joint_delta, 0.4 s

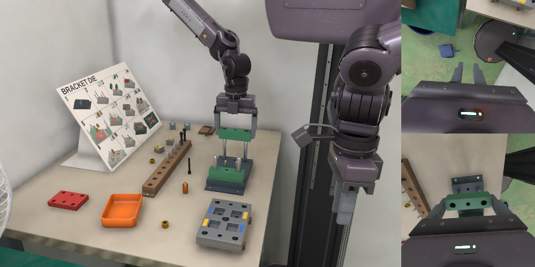R joints 0 86 -106 137 23 -48 -127, 19 -264 119, -2 1 -100, -35 94 1, 100. L joints 87 37 -124 124 -60 -22 112, 299 138 163, 1 0 -100, -86 -50 0, 24. Torso joints 886. Camera 841 251 531, -72 -57 -39, -62 79 -1

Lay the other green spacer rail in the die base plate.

R501489503488494500507490 L500500500500500500499500
